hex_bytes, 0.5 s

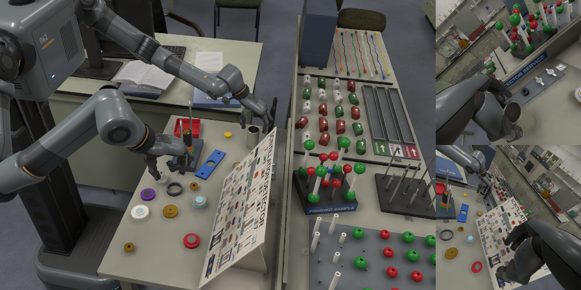R -109 641 641, 0 100 -1, 87 0 49, 44, tips 16 16 123, 26 77 124, 6 77 125, -13 41 66. L 150 862 1097, 0 100 0, -98 0 19, 61, tips 17 -8 124, 27 -85 125, 6 -86 125, -13 -40 66. Base. Camera 958, 1 66 75, 100 -2 0

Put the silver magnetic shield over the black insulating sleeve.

8008008008008008008A08008008008008008008008008008008008007FD80B9238008008005C8800800800800800800800800800800800800800800800
